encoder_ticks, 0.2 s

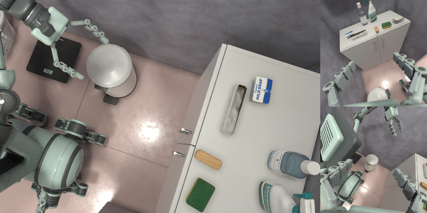R joints 105 29 -42 98 -45 87 -15, 338 29 1076, -24 78 -58, 94 33 5, 116. L joints 64 119 -14 113 -53 76 2, 373 413 1028, 78 -19 -59, -25 -97 -2, 109. Torso joints 97. Camera 617 254 1727, -4 13 -99, 95 32 1
3245,2379,1566,3159,1541,3032,1874,116,2780,3405,1892,3334,1450,2917,2072,109,97

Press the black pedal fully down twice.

3244,2379,1567,3158,1541,3032,1874,116,2758,3343,1844,3333,1439,2897,2031,74,97
